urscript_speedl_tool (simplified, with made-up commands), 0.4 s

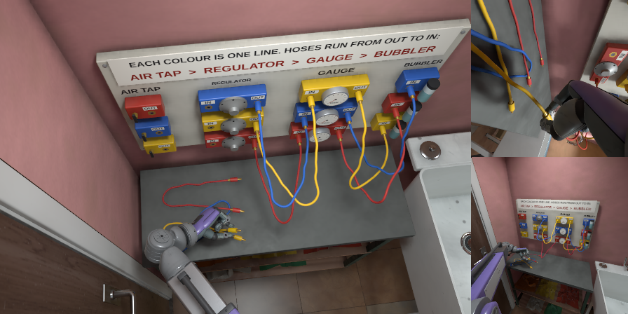R -17 1169 279, 80 57 -18, 19 4 98, 0, tips 15 34 122, 16 58 121, 7 33 70, -8 29 64, -17 31 56. Base. Camera 1277, 0 92 40, 100 0 0

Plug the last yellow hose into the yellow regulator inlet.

speedl(in_tool([-0.159, 0.058, -0.080, -0.19, -0.66, -0.04]), a=5)
rq_move(253)
set_thumb([0.001, 0.015, -0.013])
set_index([0.001, -0.019, -0.012])
set_middle([0.000, 0.000, 0.000])
set_ring([0.000, 0.000, 0.000])
set_little([0.000, 0.000, 0.000])
set_base([0.000, 0.000, 0.000])
